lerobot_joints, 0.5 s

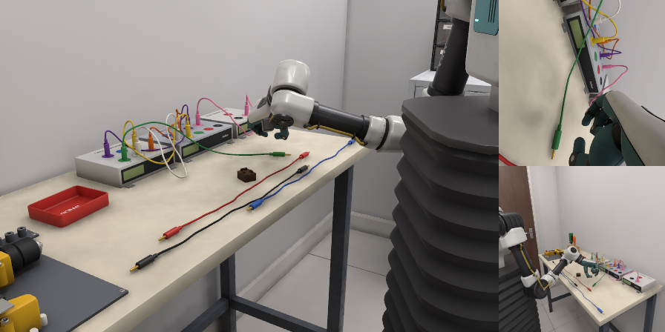R joints 2 13 107 -35 -88 14, 374 -433 52, -31 -53 -79, 87 -50 0, 10, tips 18 29 106, 18 65 108, 7 43 74, -10 40 66, -21 39 60. Torso joints 362. Base. Camera 377 740 390, 4 -94 -33, -100 -4 -1
{"j1.pos": 2.2, "j2.pos": 13.0, "j3.pos": 107.0, "j4.pos": -34.6, "j5.pos": -88.4, "j6.pos": 13.8, "grip.pos": 10, "thumb_x.pos": 17.5, "thumb_y.pos": 29.4, "thumb_z.pos": 106.2, "index_x.pos": 17.5, "index_y.pos": 64.5, "index_z.pos": 107.9, "middle_x.pos": 6.5, "middle_y.pos": 43.4, "middle_z.pos": 74.2, "ring_x.pos": -10.2, "ring_y.pos": 40.2, "ring_z.pos": 66.0, "little_x.pos": -21.1, "little_y.pos": 39.0, "little_z.pos": 59.9, "t1.pos": 362.1, "forward.pos": 0.0, "left.pos": 0.0, "turn_left.pos": 0.0}

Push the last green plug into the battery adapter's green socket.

{"j1.pos": 9.8, "j2.pos": 13.1, "j3.pos": 97.4, "j4.pos": -38.8, "j5.pos": -100.8, "j6.pos": 25.8, "grip.pos": 10, "thumb_x.pos": 17.5, "thumb_y.pos": 29.3, "thumb_z.pos": 106.3, "index_x.pos": 17.4, "index_y.pos": 64.8, "index_z.pos": 107.8, "middle_x.pos": 6.1, "middle_y.pos": 43.3, "middle_z.pos": 73.7, "ring_x.pos": -10.2, "ring_y.pos": 40.1, "ring_z.pos": 66.0, "little_x.pos": -20.7, "little_y.pos": 39.1, "little_z.pos": 59.9, "t1.pos": 362.1, "forward.pos": 0.0, "left.pos": -0.1, "turn_left.pos": 0.0}
